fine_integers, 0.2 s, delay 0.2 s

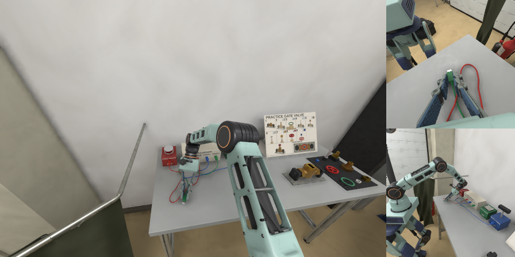R 376 285 30, -65 -1 -76, -2 100 0, 16. Base. Camera 8 156 657, 83 20 -52, 23 -97 0
37604,28500,2982,270,-24401,35,1599,0,0,0

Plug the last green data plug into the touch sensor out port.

37848,27190,7715,3466,-24300,1149,4,-3,-1,0
